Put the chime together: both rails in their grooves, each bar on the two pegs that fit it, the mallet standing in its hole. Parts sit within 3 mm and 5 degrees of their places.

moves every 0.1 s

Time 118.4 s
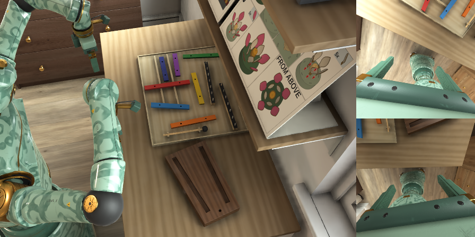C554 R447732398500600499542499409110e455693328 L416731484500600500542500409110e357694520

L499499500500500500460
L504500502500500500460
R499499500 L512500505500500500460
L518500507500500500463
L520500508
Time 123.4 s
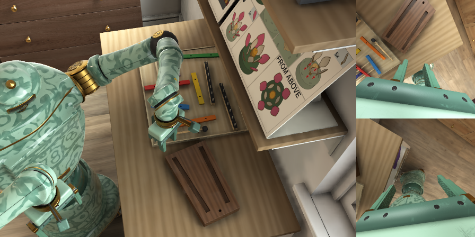C554 R420732334500600500441499419110e363693293 L491731394501600500441500420039e485694464

L507518511500504500490
L511527516500505500500
L513531519500506500500
L514536521500508500500
L516540524500509500500
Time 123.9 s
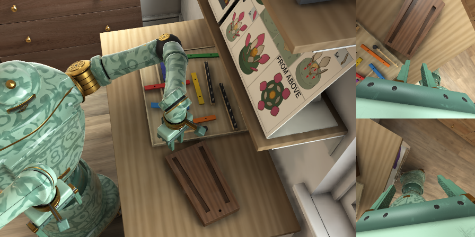C554 R420732334500600500441499419110e363693293 L497748404500600500432501427029e488705473

L518543526500509500500
L520542528500509500500
L522538531500509500500
L524534534499509500500
L527528538500509499500
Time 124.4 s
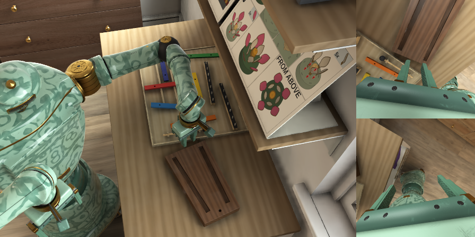C554 R420732334500600500441499419110e363693293 L508768421500600500420500440029e486721487

L529522541500509499500
L531515543500509499500
L532509544500509500500
L532504544500509500500
L532501545500509499500
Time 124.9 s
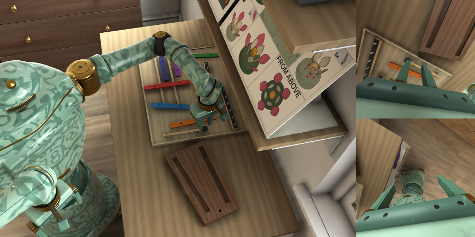C554 R420732334500600500441499419110e363693293 L524775444499600500411499454029e480726500

L532499545500509499500
L532499545501509499500
L532499544501509499500
L531499542500509499500
L528500539500508499500
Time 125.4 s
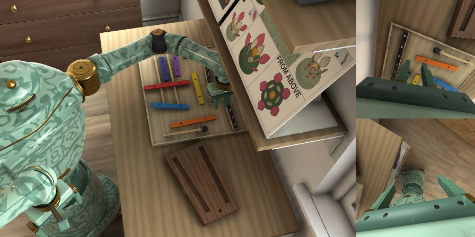C554 R420732334500600500441499419110e363693293 L539775468500600499405499469029e477727504

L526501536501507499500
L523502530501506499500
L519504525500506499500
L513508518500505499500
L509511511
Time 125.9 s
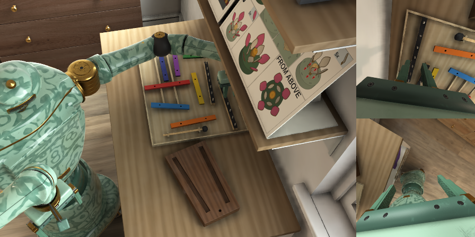C554 R420732334500600499441499419110e363693293 L549778482500600500402500479029e479728501

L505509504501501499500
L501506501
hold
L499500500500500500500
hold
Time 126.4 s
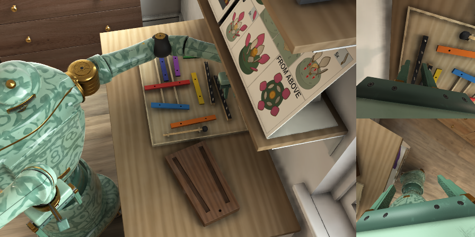C554 R420732334500600499441499419110e363693293 L549780483500600500402500479029e479729501

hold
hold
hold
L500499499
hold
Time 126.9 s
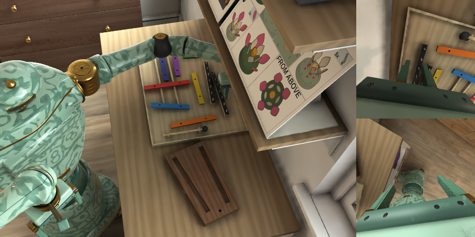C554 R420732334500600499441499419110e363693293 L549780482500600500402500479029e480729500

hold
hold
L497491505500500500496
L494483511
L490484521
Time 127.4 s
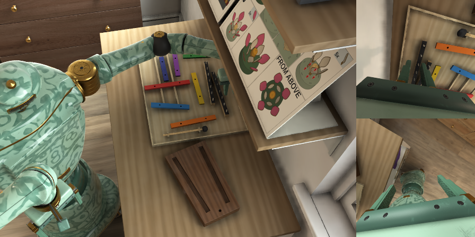C554 R420732334500600500441499419110e363693293 L548777484500600500402500479025e479728502

L486491529
L485497531
L487502528
L490509520
L494513512500499500500
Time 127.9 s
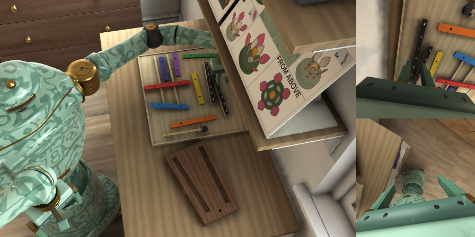C554 R420732334500600500441499419110e363693293 L541777498500600500402500479025e471727511

L497511505
L499506501
L499503500
hold
hold
hold
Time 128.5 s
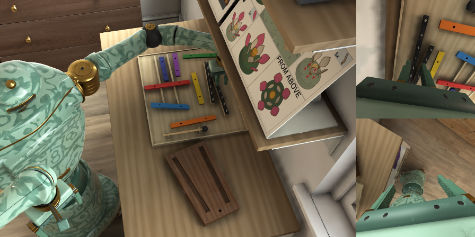C554 R420732334500600499441499419110e363693293 L541780499500600500402500478025e470727512

L499510501
L499521501
L499525501
L499523500
L499520501
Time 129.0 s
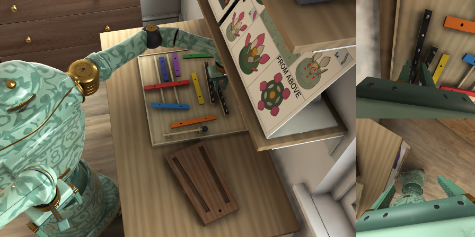C554 R420732334500600499441499419110e363693293 L540789499500600500402500478025e470729512

L500517500
L500512500
L499509500
L499506500
L499503500
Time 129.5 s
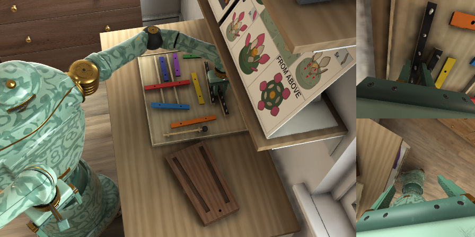C554 R420732334500600499441499419110e363693293 L540796499500600500402500478025e470730512

L500501500
hold
hold
L499499501500500500474
hold
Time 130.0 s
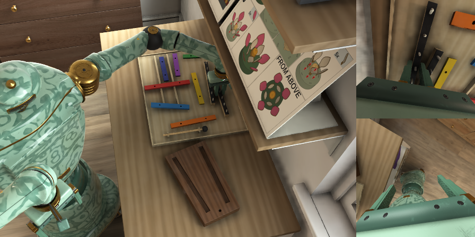C554 R420732334500600499441499419110e363693293 L540796499500600500402500478015e470730512

hold
hold
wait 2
L500488500
L499476499
L498467494500499500500
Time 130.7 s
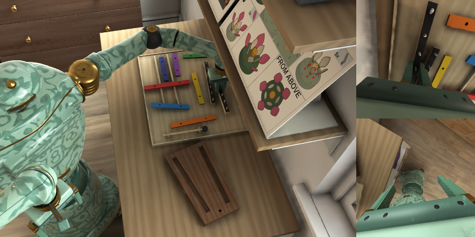C554 R420732334500600499441499419110e363693293 L540790499500600500402500478015e470729513

L496464488500498500500
L492466475500497500500
L487472463500496501500
L484482453499496501500
L483491448499496501500
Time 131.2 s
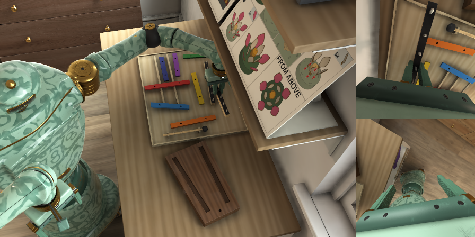C554 R420732334500600499441499419110e363693293 L535776482501600500404501472015e470727512

L482497446500495501500e510499490
L482499445500495501500e511499487
L482500445499496500500e513500484
L482501446499496501500e514499482
L482500447499496501500e515500479
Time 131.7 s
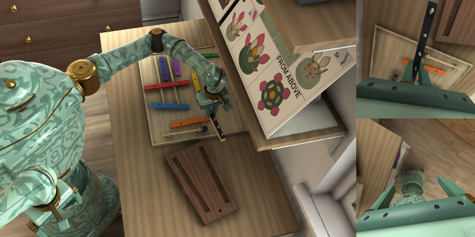C554 R420732334500600499441499419110e363693293 L528776456500600500406500465015e476727505

L482499447500496500500
L482499447500496500500
L482499447499496500500
L482499447499496501500
L482499447500496501500
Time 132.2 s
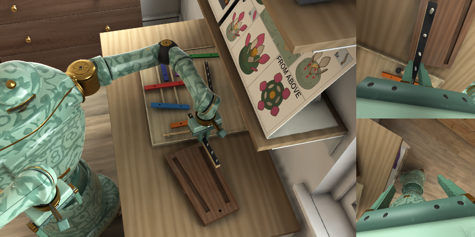C554 R420732334500600499441499419110e363693293 L520776427500600500409500458015e486727490

L483499447500496500500
L483500450499496500500
L484501454499496500500
L486501458499497500500
L488502464499497500500
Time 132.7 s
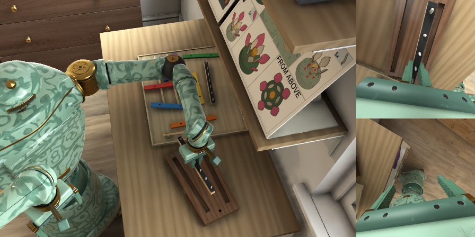C554 R420732334500600499441499419110e363693293 L513777399500600500413500451015e492726470

L490505470
L492509479500498500500
L495511486
L497510493
L499507498
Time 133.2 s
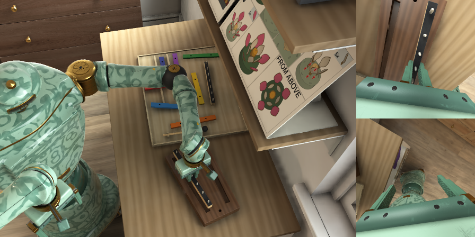C554 R420732334500600499441499419110e363693293 L510782391500600501414500449015e493728460

L500504501
L500502501
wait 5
L499499501
hold
hold
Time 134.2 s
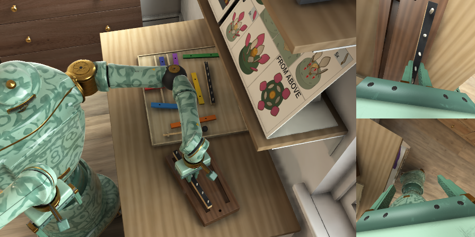C554 R420732334500600500441499419110e363693293 L510783391500600500414500449015e493729461

hold
L498507499
L496514498500499500500
L496515499
L498510500
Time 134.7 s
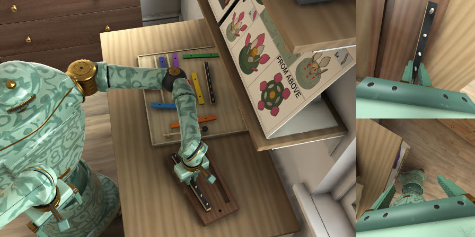C554 R420732334500600500441499419110e363693293 L509788390500600501414500448015e493731460

L499508501
L500506500
L500505500
L499504500
L499503501
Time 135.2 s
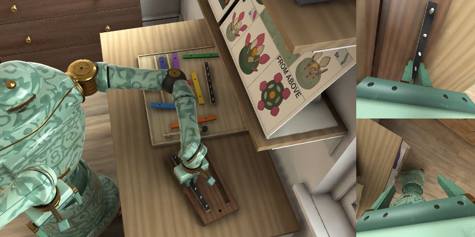C554 R420732334500600500441499419110e363693293 L509791390500600500414500449015e492733460

hold
hold
hold
L500500500500500500510
hold
hold
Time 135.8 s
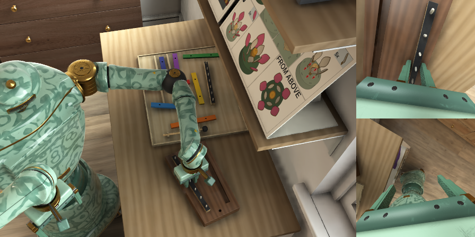C554 R420732334500600500441499419110e363693293 L509791390500600500414500449025e492734460

hold
L499493501
L499483501
L500473505500501500500
L502467511500502500500
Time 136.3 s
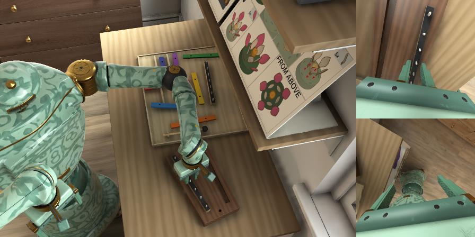C554 R420732334500600500441499419110e363693293 L509784392500600500414500449025e493731461

L505469523500503500505
L507475537500504500500
L510484548500505500500
L511492553500506500500
L511497555501506500500
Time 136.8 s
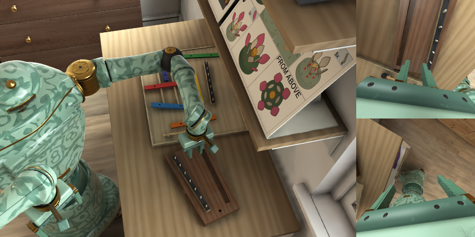C554 R420732334500600500441499419110e363693293 L513774414500600499410500457030e490726479

L511499555501505500500
L511500556501505500500
L511500556501505500500
L511500555501505500500
L511500555500505500500
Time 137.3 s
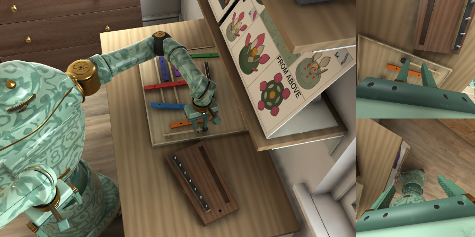C554 R420732334500600500441499419110e363693293 L518774443500600500406500466030e479727501

L511500555500505500500
L511500555501505500500
L511499555501505500500
L512499555501505499500
L511499555501505499500
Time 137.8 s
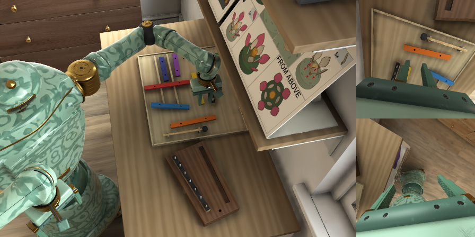C554 R420732334500600500441499419110e363693293 L523774472500600500403500475030e467726515

L511499554500505500500
L511499554500505500500
L511500553501505499500
L510500551501505499500
L509500546501505500500e494503506
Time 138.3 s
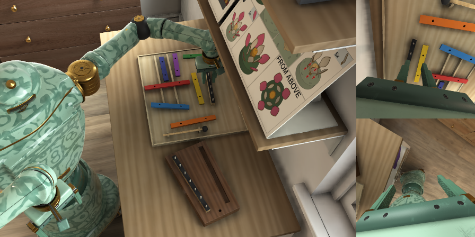C554 R420732334500600500441499419110e363693293 L527774500500600500401500484030e459725521

L508502540501504500500
L507504534500503499500
L506506527500502499500
L504510519501502499500
L502511511
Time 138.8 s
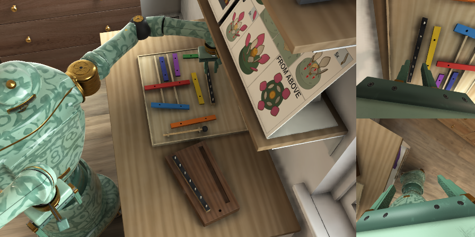C554 R420732334500600499441499419110e363693293 L530777514500600499401500489030e458726522

L501508505
L500504501500500500500
hold
hold
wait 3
L500499499
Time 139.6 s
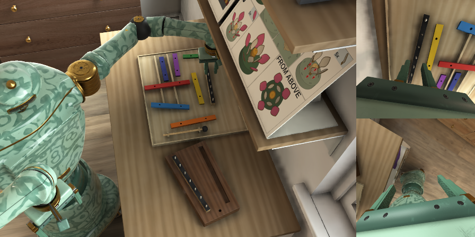C554 R420732334500600499441499419110e363693293 L530780515500600500401500489030e458726522

hold
hold
hold
L499510500
L498520500
L498524500
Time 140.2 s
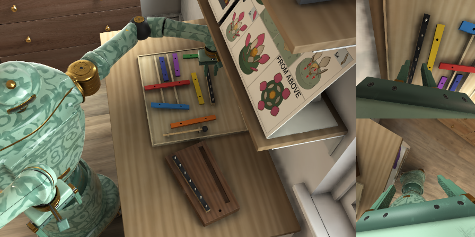C554 R420732334500600499441499419110e363693293 L530784514500600500401500489030e458727522

L499523500
L499520499
L499517500
L500513500
L500509500
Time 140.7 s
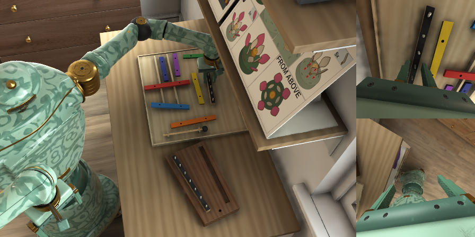C554 R420732334500600499441499419110e363693293 L529794514500600500401500489030e459727522

L500506500
hold
L500501500
hold
L499500500500500500470
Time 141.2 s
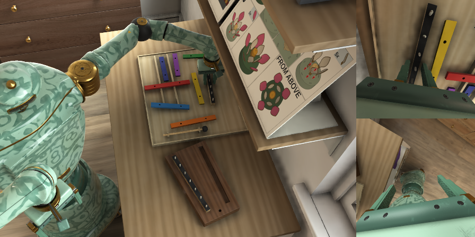C554 R420732334500600499441499419110e363693293 L530796514500600500401500489030e459727521

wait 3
L500499500
hold
hold
L500488500
L499476499
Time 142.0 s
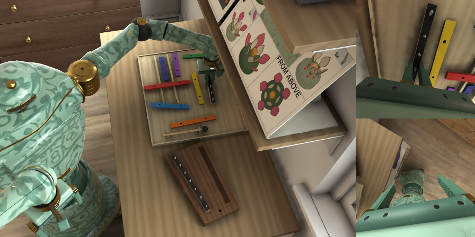C554 R420732334500600499441499419110e363693293 L530795514500600500401500489015e459727522

L499467494500499500500
L499465486500498500500
L499468473500497501500
L499475459500497501500
L499484449500497500500
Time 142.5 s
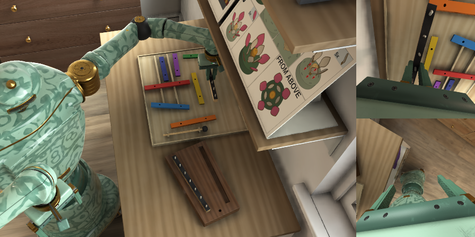C554 R420732334500600499441499419110e363693293 L530779504500600500401500485015e460726521

L499492445500496500500
L499498444500496501500
L499500444499496501500
L498500444499497500500
L498499444499497500500e522499478
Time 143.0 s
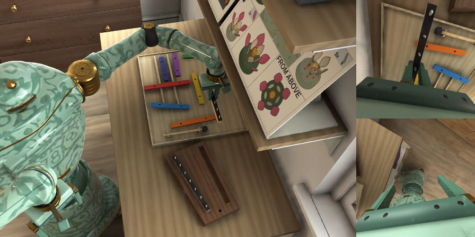C554 R420732334500600499441499419110e363693293 L531777477500600500402500479015e470727513

L498499444499497500500
L499498444500496500500
L498500444500496500500
L499500445499496500500
L499500445499497500500
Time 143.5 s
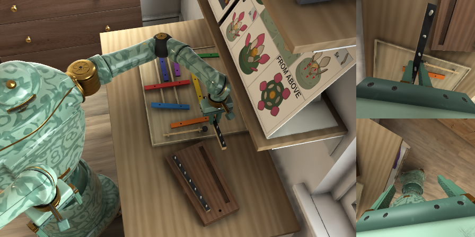C554 R420732334500600499441499419110e363693293 L531777445500600500404500471015e482727497

L499499445500497500500
L499499446500496500500
L498499447499496500500
L498500451499497499500
L499501456500498499500e507496463
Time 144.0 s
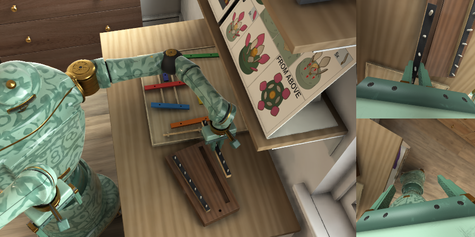C554 R420732334500600499441499419110e363693293 L532777417500600500406500465015e491727475

L500503463500498500500
L500504468499498500500
L499509478499498499500
L499512487
L499510494500499500500
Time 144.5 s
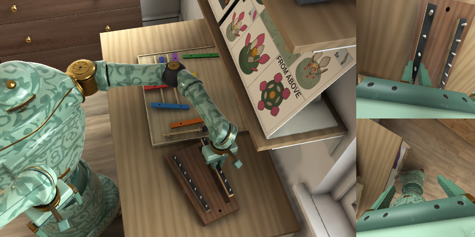C554 R420732334500600499441499419110e363693293 L533781402500600500407500462015e493727462

L500507498
L500504500
L500502501
hold
hold
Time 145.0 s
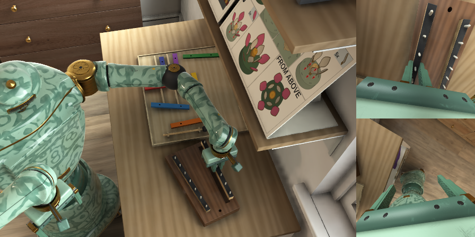C554 R420732334500600499441499419110e363693293 L533783401500600501408500462015e493729461

hold
L495506499
L492512499
L494513499
L498510500
L499507500
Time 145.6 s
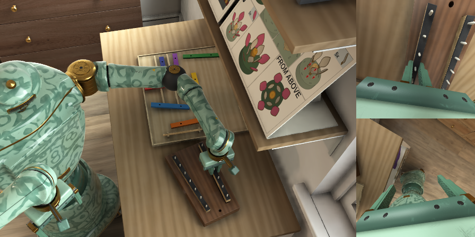C554 R420732334500600500441499419110e363693293 L531788401500600501408500462015e493731462

L499506500
L499505500
L500505501
hold
L500502501
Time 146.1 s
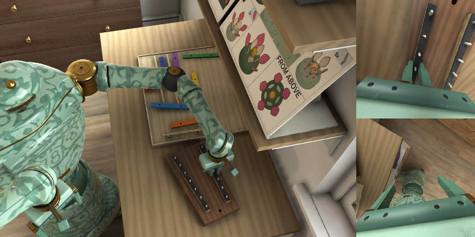C554 R420732334500600500441499419110e363693293 L531791401500600500408500462015e492732461

hold
hold
L500502501500500500510
hold
hold
L499499500
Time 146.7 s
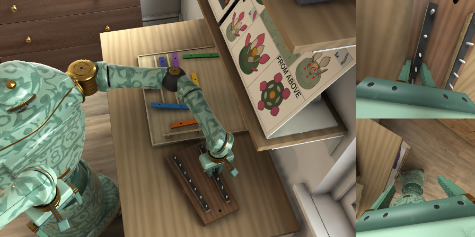C554 R420732334500600500441499419110e363693293 L531791401500600501408500462025e492732462

L499493500
L499482500
L497473506500497500500
L494471516500493500500
L489474529500488500511
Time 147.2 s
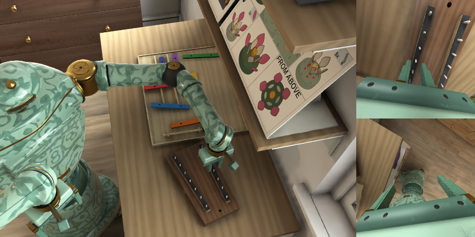C554 R420732334500600500441499419110e363693293 L529782404500600500409501458025e492728465

L484482542500484500500
L480490550500482501500
L479496553500482501500
L479498554501482501500
L479499554501481501500
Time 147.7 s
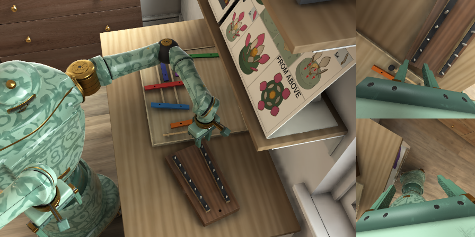C554 R420732334500600500441499419110e363693293 L519777428501600500427501432036e485725491

L479500554500481501500
L478500554500481501500
L478500554501481501500
L478500554501482501500
L479500554500482501500
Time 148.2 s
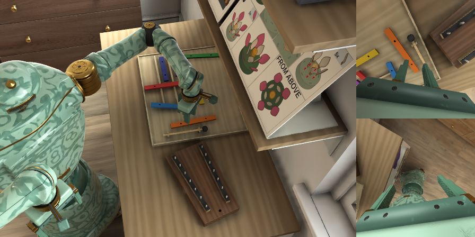C554 R420732334500600500441499419110e363693293 L508777452501600500451500413036e467727515

L479499554500481501500
L479499554501481501500e455507531
L478500555501481500500e452509527
L478500553500482500500e449508524
L479500553500482501500e451505519
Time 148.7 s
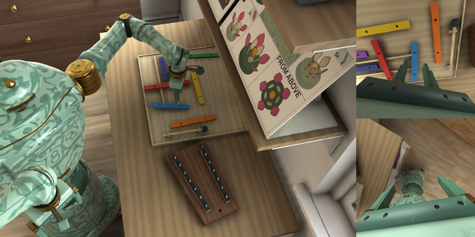C554 R420732334500600500441499419110e363693293 L495777482501600499485499401036e441730531

L481501550501483501500e455504514
L483501546501484500500e459503510
L484503541501486500500e463503507
L486506536501487500500e470503504
L489510526501490500500e477506502
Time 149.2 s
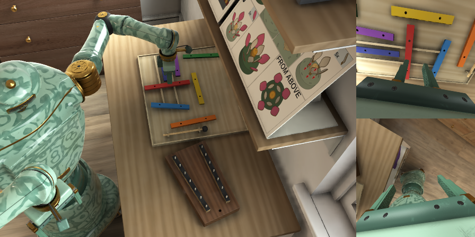C554 R420732334500600500441499419110e363693293 L485779505501600500512500401036e420733535

L493513517500493500500e486509500
L496513509500495500500
L499509504
L499504501
L500501500
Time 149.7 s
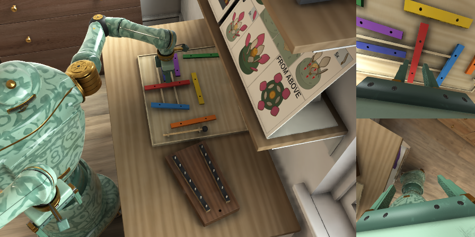C554 R420732334500600500441499419110e363693293 L483785509500600500520500402036e416736535

hold
hold
hold
L499510499
L499519499e500512498
L499521500
